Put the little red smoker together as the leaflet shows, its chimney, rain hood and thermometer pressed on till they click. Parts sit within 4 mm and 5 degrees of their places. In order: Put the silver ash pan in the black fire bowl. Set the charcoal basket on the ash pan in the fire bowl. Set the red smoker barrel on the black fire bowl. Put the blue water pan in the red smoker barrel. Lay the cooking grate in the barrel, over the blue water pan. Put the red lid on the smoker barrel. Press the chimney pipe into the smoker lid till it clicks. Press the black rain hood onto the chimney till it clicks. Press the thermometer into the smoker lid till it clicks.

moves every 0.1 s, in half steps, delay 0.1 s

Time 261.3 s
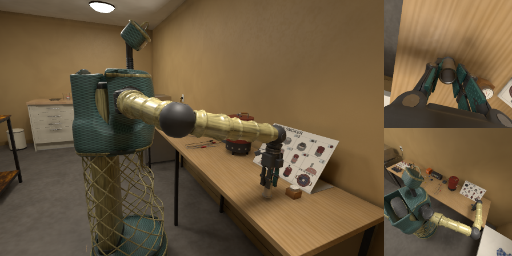C514 R594610460500600500588500548032e490529404

R500414557500498500500
R502410563e520474516
R503412565e526478521
R503414565e527472523
R503414565499498503500e527466525
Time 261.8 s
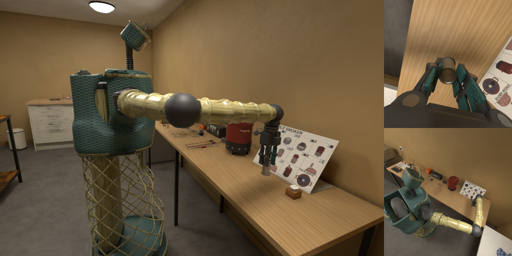C514 R595588475501600500587499549032e496522409

R501412565e528468526
R501412567500498500500e532464532
R503414566e532466533
R503414566e530464534
R501416567e531466536
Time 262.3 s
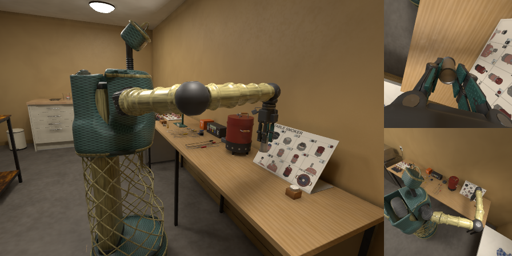C514 R595565492500600500586500550032e504512417

R501416567
R503416566500498500500
R503414566
R502416569e531462547
R501418567e531466549
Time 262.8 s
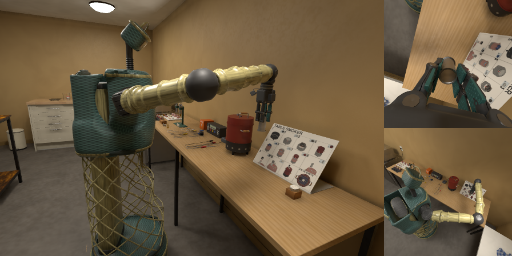C514 R596542510500600500586500551032e512501428

R503430558500498500500e525468544
R501444548
R499464536
R500478525
R501490515
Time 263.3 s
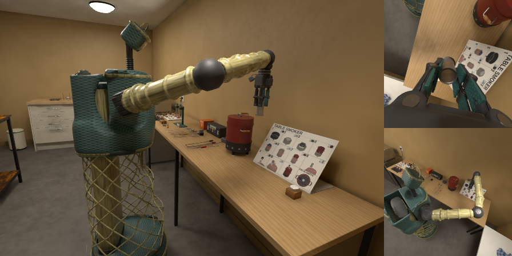C514 R596527523500600500586500552032e516494437

R500500506
hold
hold
hold
hold
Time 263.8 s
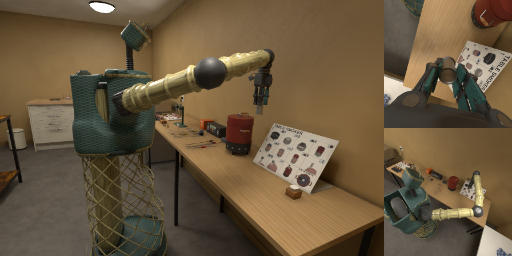C514 R596527524500600500586500552032e516494438

B500500503
B500500514
B500500529
R501500508 B500500544
R501500510 B500500556
R501498508 B500500565
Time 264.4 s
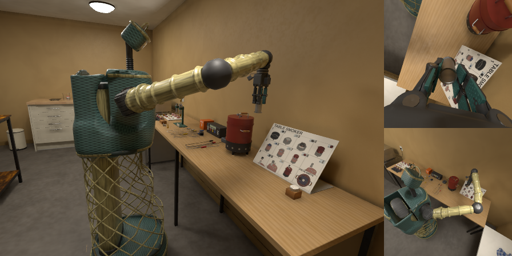C514 R599527545500600500580500560032e531494454

B500500570
R497498503 B500500573
B500500571
B500500566
B500500558
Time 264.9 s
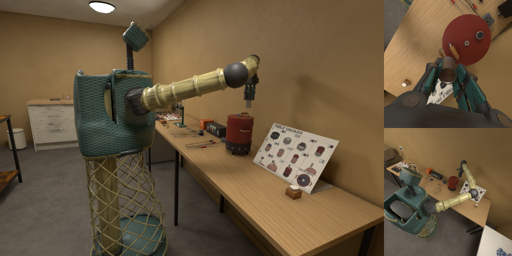C514 R597527599500600500562500579032e555494494

R499498498 B500500547
B500500532
R501498496 B500500517
R500498494
R500498494
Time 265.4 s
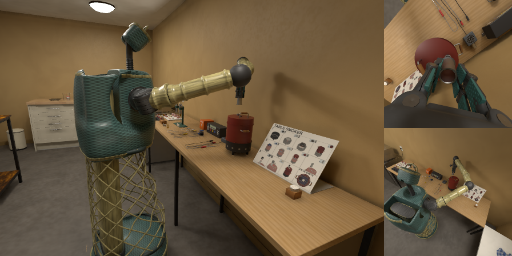C514 R591527625500600500551500586032e561494511

hold
hold
hold
hold
hold
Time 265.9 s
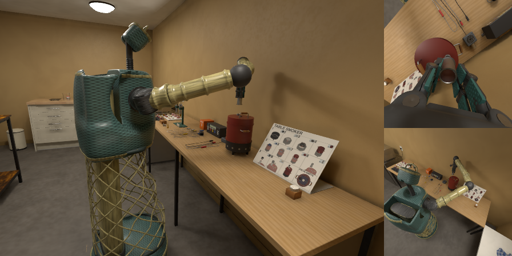C514 R591527624500600500551500586032e561494511

hold
hold
hold
R498492501
R498490501
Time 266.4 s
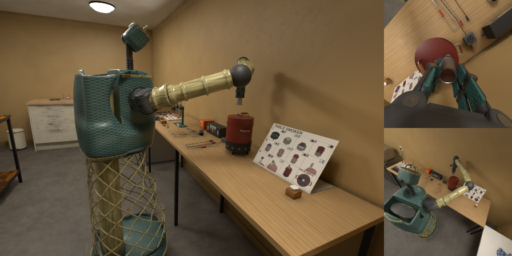C514 R591527624500600500551500586032e561494511

R498514501
R500544500
R502558499e508530491
R500554500
R498544501
